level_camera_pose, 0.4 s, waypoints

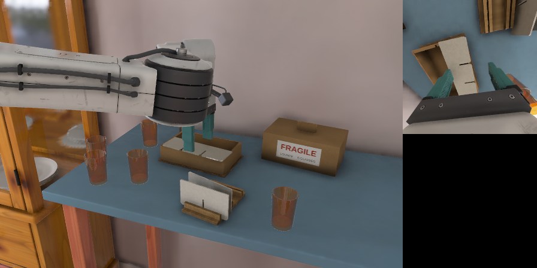R -6 370 821, 0 100 0, -52 0 -85, 83. Base. Camera 461, 0 39 92, 100 0 0
R498593455500600500448500415083 B500500500

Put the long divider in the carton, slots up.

R498595463500600500448500414083
